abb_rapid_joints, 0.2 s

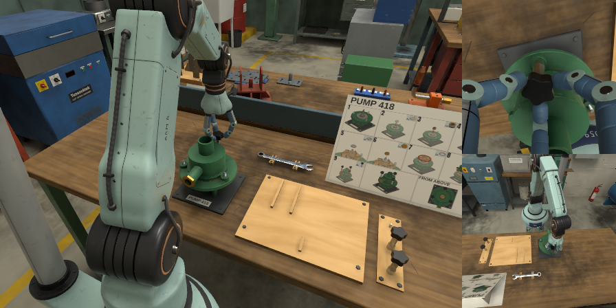R joints -13 16 102 -2 53 147, 451 105 164, 0 0 -100, -67 -74 0, 32, tips 0 -23 146, 20 13 147, -21 14 146. Torso joints 273. Base. Camera -199 -261 653, 71 35 -61, 43 -90 -2
MoveAbsJ [-13.2,16.5,102.3,-2.4,53.3,146.8], vmax, fine, tool0;
g_MoveTo 32.2;
Set_thumb [0.0,-23.3,146.2];
Set_index [20.0,13.0,146.6];
Set_middle [-21.0,13.9,146.3];
Set_torso [272.8];
Set_base [0.0,0.0,0.0];

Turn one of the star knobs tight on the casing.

MoveAbsJ [-13.2,16.3,102.4,-2.4,53.3,146.8], vmax, fine, tool0;
g_MoveTo 42.4;
Set_thumb [0.0,-30.3,146.2];
Set_index [26.5,15.9,146.5];
Set_middle [-27.0,16.3,146.2];
